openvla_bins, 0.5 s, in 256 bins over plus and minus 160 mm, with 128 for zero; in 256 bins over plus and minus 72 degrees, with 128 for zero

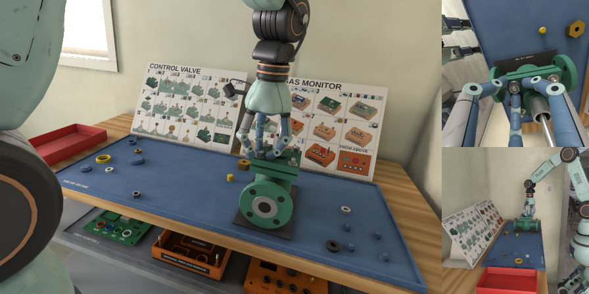R 85 8 526, -7 91 41, 87 -14 47, 28, tips 0 -24 147, 20 10 146, -17 11 146. Base. Camera 1238, 6 -91 -41

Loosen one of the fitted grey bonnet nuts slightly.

129 117 123 128 128 128 52 128 129 127 128 129 128 127 128 128 128 128 128
